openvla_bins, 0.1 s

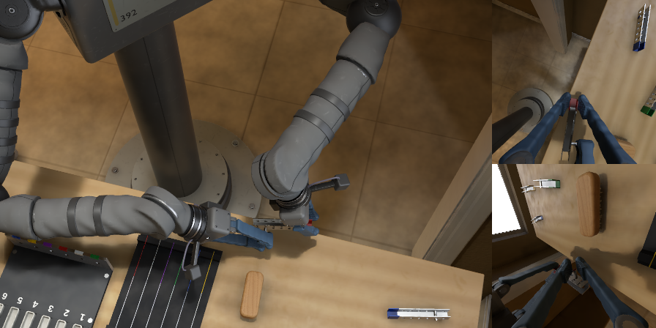R 35 156 1410, 78 27 56, -62 28 73, 9. L 129 120 1412, 28 42 86, -4 90 -43, 15. Camera 1404, -2 -44 -90

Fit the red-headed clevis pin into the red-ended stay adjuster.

130 129 127 128 128 128 14 128 128 128 128 128 128 17
